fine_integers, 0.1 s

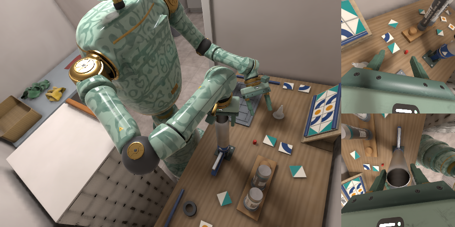R 413 -112 286, 0 -1 -100, -98 -22 0, 65. L 521 89 139, 46 -60 -65, -79 -62 1, 70. Base. Camera 546 -448 843, -48 43 -77, 85 46 -27
41344,-11198,28635,24488,-19586,72,6484,52101,8893,13879,23085,-11168,10501,6976,0,0,0

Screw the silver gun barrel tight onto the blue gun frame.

41387,-11199,28692,28393,-13333,85,6484,52089,8880,13887,23086,-11170,10501,6976,5,-8,0
